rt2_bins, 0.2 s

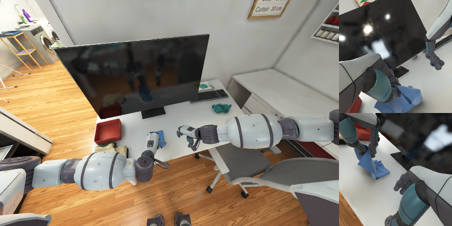R 472 -142 381, 4 3 -100, 85 53 5, 75, tips 21 10 153, 30 105 155, 5 106 155. L 472 43 402, 49 -11 -87, -87 2 -49, 0, tips 21 -48 154, 30 -64 155, 5 -61 154. Base. Head -5 48. Camera 102 -7 1073, 67 -6 -74, -9 -100 0

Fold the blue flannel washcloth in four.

0 128 128 128 128 127 128 93 128 128 128 128 128 128 128 128 128 128 128 128 128 128 128 255 128 128 128 128 128 128 128 128 128 128 128 128 128 128
